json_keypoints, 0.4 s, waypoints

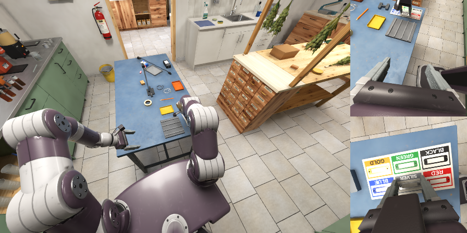R 483 -410 22, -4 -35 -94, -99 10 0, 59. L 405 42 183, 6 -68 -73, -100 0 -8, 94. Camera 9 -34 848, 53 -27 -80, -45 -89 0
{"right": {"points": [488.1, -367.6, 134.6, 522.8, -413.6, 22.1, 443.7, -405.4, 22.5]}, "left": {"points": [397.2, 123.8, 270.7, 348.0, 42.4, 178.0, 461.6, 42.6, 187.6]}}

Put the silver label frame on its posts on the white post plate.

{"right": {"points": [488.8, -368.0, 135.1, 530.5, -414.2, 22.1, 436.5, -404.7, 23.0]}, "left": {"points": [396.8, 124.6, 270.8, 347.7, 43.1, 178.1, 461.3, 43.3, 187.8]}}
